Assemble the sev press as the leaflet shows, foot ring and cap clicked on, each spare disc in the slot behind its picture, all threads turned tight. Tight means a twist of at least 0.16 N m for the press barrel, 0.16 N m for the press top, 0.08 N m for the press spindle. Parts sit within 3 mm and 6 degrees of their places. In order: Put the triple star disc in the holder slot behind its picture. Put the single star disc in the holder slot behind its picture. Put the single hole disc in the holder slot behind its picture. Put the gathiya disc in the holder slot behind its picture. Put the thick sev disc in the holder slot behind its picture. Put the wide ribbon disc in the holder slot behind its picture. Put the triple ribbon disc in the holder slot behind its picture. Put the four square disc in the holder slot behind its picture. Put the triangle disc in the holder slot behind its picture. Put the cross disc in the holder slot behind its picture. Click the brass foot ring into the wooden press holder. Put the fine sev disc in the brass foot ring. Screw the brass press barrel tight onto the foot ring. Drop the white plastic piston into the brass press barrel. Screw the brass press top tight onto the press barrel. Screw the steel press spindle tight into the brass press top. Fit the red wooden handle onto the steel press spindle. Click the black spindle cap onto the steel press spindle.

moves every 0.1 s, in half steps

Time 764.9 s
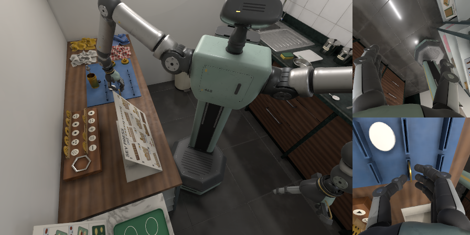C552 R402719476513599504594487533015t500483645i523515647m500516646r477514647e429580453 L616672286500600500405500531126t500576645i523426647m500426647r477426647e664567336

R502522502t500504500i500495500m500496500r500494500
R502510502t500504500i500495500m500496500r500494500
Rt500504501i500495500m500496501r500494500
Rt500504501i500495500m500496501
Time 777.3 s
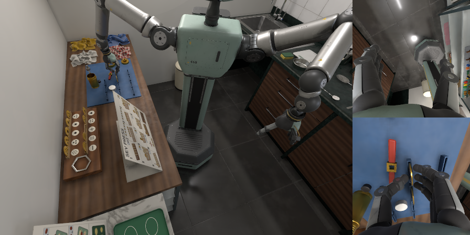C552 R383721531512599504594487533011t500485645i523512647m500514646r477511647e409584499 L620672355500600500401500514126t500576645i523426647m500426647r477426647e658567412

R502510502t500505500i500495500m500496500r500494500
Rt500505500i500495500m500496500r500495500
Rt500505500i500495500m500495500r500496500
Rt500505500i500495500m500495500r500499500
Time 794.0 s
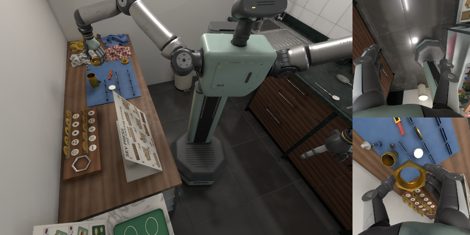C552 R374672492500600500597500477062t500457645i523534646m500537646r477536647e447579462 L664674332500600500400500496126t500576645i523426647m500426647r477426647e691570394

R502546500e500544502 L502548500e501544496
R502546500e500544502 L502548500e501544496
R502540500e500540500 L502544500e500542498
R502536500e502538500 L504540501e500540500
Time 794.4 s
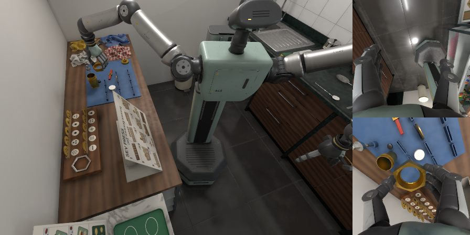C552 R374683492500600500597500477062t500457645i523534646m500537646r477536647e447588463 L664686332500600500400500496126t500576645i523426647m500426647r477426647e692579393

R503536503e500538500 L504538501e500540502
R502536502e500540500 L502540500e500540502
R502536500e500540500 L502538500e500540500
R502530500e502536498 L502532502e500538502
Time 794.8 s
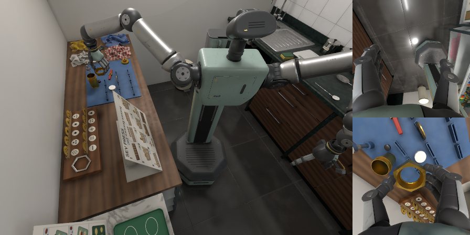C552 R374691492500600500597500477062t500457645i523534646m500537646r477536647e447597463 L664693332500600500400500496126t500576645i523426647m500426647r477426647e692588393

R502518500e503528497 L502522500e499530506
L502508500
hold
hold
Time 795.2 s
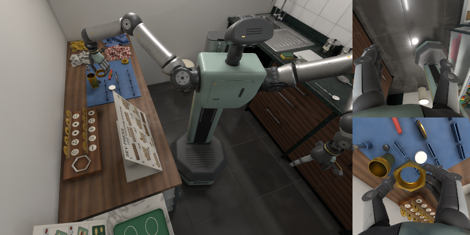C552 R374694492500600500597500477062t500457645i523534646m500537646r477536647e448601462 L664697332500600500400500496126t500576645i523426647m500426647r477426647e691592394

hold
hold
R503500478
R504500454
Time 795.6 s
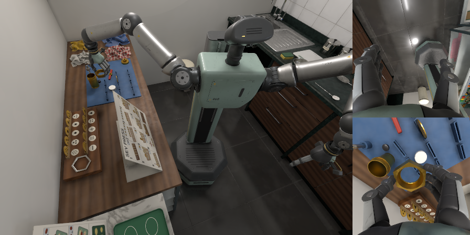C552 R375695490500600500597500477062t500457645i523534646m500537646r477536647e448600462 L664697332500600500400500496126t500576645i523426647m500426647r477426647e691592394

R505500431
R506500415
R507502403500498500500
R506502399
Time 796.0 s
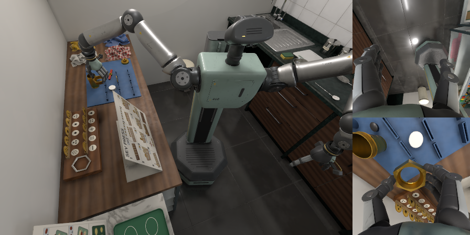C552 R375696472500600500597500477062t500457645i523534646m500537646r477536647e449596460 L664697332500600500400500496126t500576645i523426647m500426647r477426647e691592394

R504502398
R506502397
R506502397
R506502399
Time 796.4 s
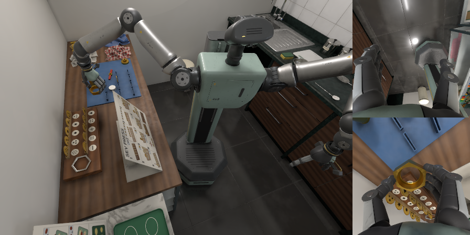C552 R376697449500600500597500478062t500457645i523534646m500537646r477536647e448593455 L664697331500600500400500496126t500576645i523426647m500426647r477426647e691592394

R505504401
R506504399
R505502401
R506502399500498500500
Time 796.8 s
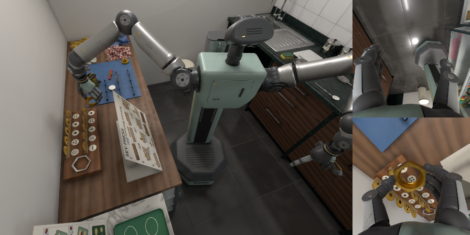C552 R377698426500600500597500478062t500457645i523534646m500537646r477536647e444594449 L664697331500600500400500496126t500576645i523426647m500426647r477426647e691592394

R506502399
R505504401
R506502399
R506502399
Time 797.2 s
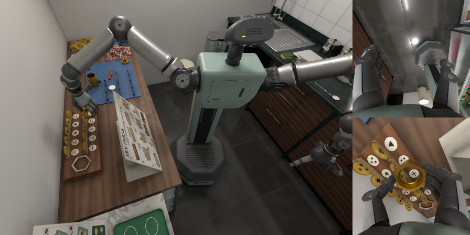C552 R377700404500600501598500478062t500457645i523534646m500537646r477536647e439596439 L664697331500600500400500496126t500576645i523426647m500426647r477426647e691592394

R506502399498498500500
R505502401e473526447
R506502397
R506502399
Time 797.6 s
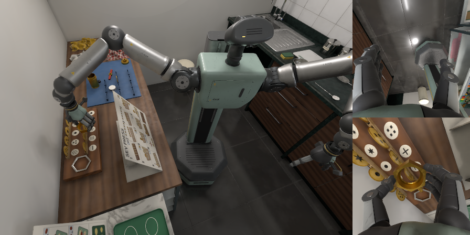C552 R378701383500600500598500479062t500457645i523534646m500537646r477536647e433601427 L664697331500600500400500496126t500576645i523426647m500426647r477426647e691592394

R506502399
R506502399
R505502401
R505504403
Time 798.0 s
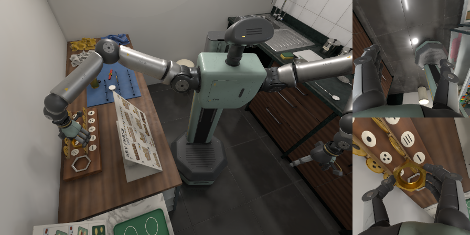C552 R379702360500600500598500479062t500457645i523534646m500537646r477536647e430607409 L664697331500600500400500496126t500576645i523426647m500426647r477426647e691592394

R506514409
R507526420
R505538448
R504546470498498500500i500489499r500486497
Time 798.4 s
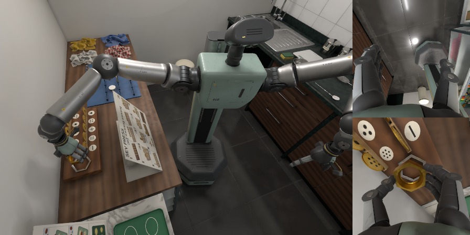C552 R380708340500600501598500479062t500457645i523534646m500537646r477536647e430613393 L664697331500600500400500496126t500576645i523426647m500426647r477426647e692592394

R502542490
R500532498
R502514500
hold
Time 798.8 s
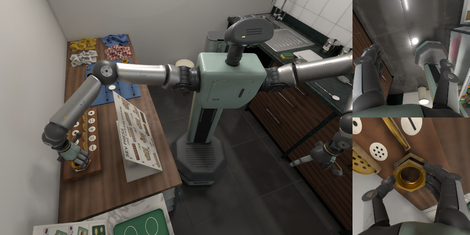C552 R379716339500600500598500480062t500457645i523534647m500537647r477536647e430617391 L664697331500600500400500496126t500576645i523426647m500426647r477426647e692592395

R503496503
hold
hold
hold
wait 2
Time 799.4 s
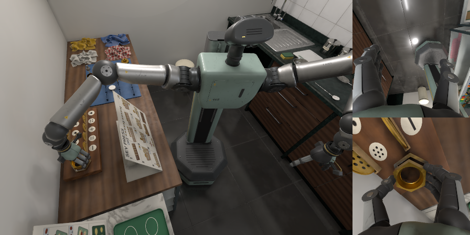C552 R380716339500600500598500480062t500457645i523534647m500537647r477536646e430617392 L664697331500600500400500496126t500576645i523426647m500426647r477426647e692592394

R502494502
R502492502
hold
R503494503
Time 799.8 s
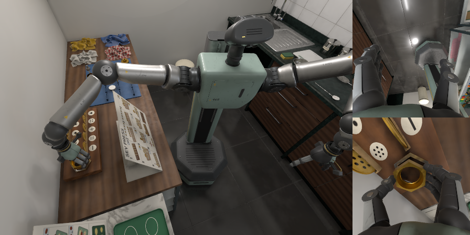C552 R380716339500600500598500480062t500457645i523534647m500537647r477536646e430617392 L664697331500600500400500496126t500576645i523426647m500426647r477426647e692592394

hold
hold
R505500503502498500500
R509502504504498501500
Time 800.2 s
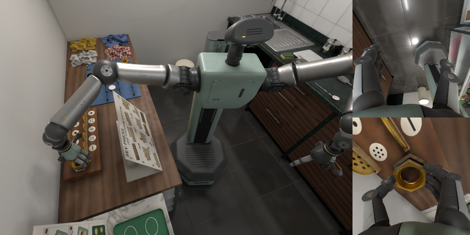C552 R380716339500600501598500481062t500457645i523534647m500537647r477536646e430617391 L664697331500600500400500496126t500576645i523426647m500426647r477426647e692592394

R508502502502498500500
R503502503
R502504502
R502506502
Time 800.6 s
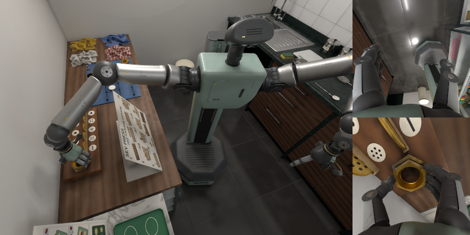C552 R381718339500600501598500481062t500457645i523534647m500537647r477536646e430617391 L664697331500600500400500496126t500576645i523426647m500426647r477426647e692592394

R503504503
R503502503
R502502502500500500500
R502502502
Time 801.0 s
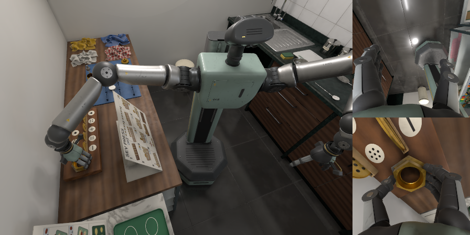C552 R381719339500600502598500481062t500457645i523534647m500537647r477536646e430618390 L664697331500600500400500496126t500576645i523426647m500426647r477426647e692592394

hold
hold
hold
R502498502500498500500t500511499i500495499m500493499r500493499
Rt500499500i500499500m500499500r500499500
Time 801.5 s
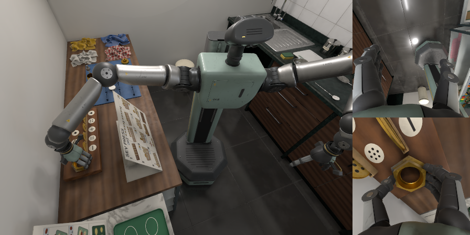C552 R381720339501600502598500482063t500456645i523534647m500537647r477537647e430618390 L664697331500600500400500496126t500576645i523426647m500426647r477426647e692592394

R502496502500496500500i500501500m500501500r500501500
hold
R503494503500496500500t500501500i500501500m500501500r500501500
R503494503t500499500i500502500m500501500r500501500
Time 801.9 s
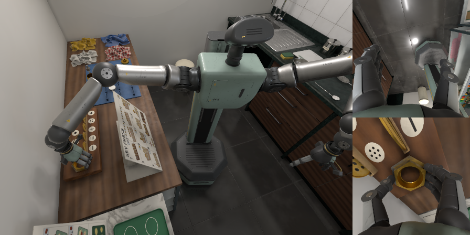C552 R381720339501600502599500485067t500455645i523535647m500539647r477538647e430618390 L664697331500600500400500496126t500576645i523426647m500426647r477426647e692592394

R502486502498500502500t500495500i500505500m500505500r500505500
R500478502498504502500t500493500i500510500m500508500r500508500
R499476504498506500500t500495500i500510500m500506500
R499476504t500499500
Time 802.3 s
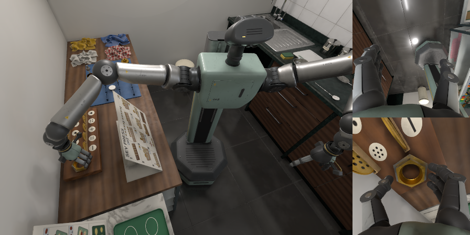C552 R380716339500600500598500482078t500450645i523545647m500546647r477545647e430617391 L664697331500600500400500496126t500576645i523426647m500426647r477426647e692592394

R502484502500502500500t500502500r500502500
R502494502500502502500
hold
hold
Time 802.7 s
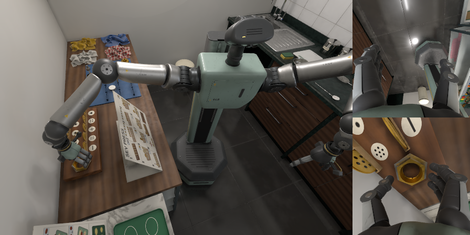C552 R380715339500600500598500481077t500451645i523547647m500546647r477546647e430616392 L664697331500600500400500496126t500576645i523426647m500426647r477426647e692592394

Rt500502500i500499500m500498500r500498500
Rt500506500i500496500m500495500r500495500
Rt500509500i500492500m500491500r500492500
Rt500511500i500490500m500489500r500490500
Rt500511500i500489500m500490500r500489500
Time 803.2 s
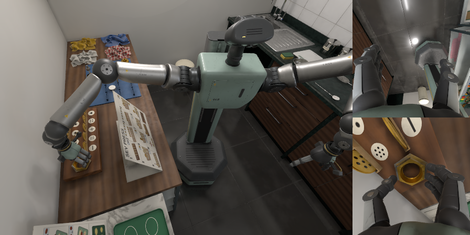C552 R380715339500600500598500481058t500460645i523538647m500536647r477537647e430616392 L664697331500600500400500496126t500576645i523426647m500426647r477426647e692592394

Rt500504500i500495500m500495500r500495500
Rt500505500i500495500m500496500r500495500
Ri500498500m500498500r500498500
Rt500510498i500494499m500495499r500495499
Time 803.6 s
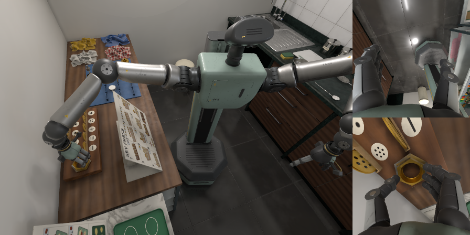C552 R380715339500600500598500481048t500466645i523533647m500532647r477532647e430616392 L664697331500600500400500496126t500576645i523426647m500426647r477426647e692592394

Rt500502500i500498500m500499500r500499500
Ri500499500
R502504502
R502510502
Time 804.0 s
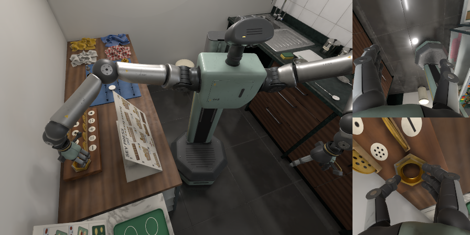C552 R380715339500600500598500481045t500468645i523531647m500531647r477531647e430616392 L664697331500600500400500496126t500576645i523426647m500426647r477426647e692592394

R502512502
R503510503
R503508503
R502508502
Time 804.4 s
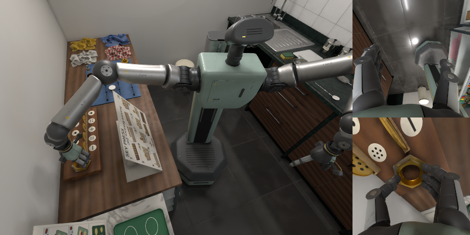C552 R380717339500600500598500481045t500467645i523531647m500530647r477531647e429617392 L664697332500600500400500496126t500576645i523426647m500426647r477426647e692592394

R502512502
R502514502
R502514502i500501500m500501500
hold
Rr500502500
Rt500501500m500502501
Rr500502501
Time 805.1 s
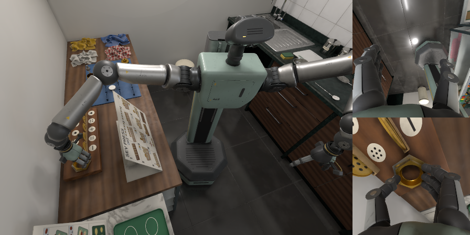C552 R380718339500600500598500481045t500467645i523530646m500530646r477530646e429618392 L665697332500600500400500496126t500576645i523426647m500426647r477426647e691592394

R500516502i500502501
R500518502m500503501
Rr500503501
R500520502
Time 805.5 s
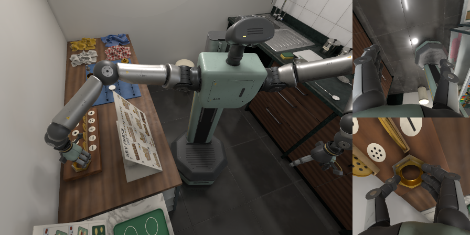C552 R380718339500600500598500481045t500467645i523530646m500530646r477530646e429618391 L665697332500600500400500496126t500576645i523426647m500426647r477426647e691592394

hold
hold
R500494502t500502500i500500501m500501501r500501501
R501468506t500505500i500496501m500496501r500496501
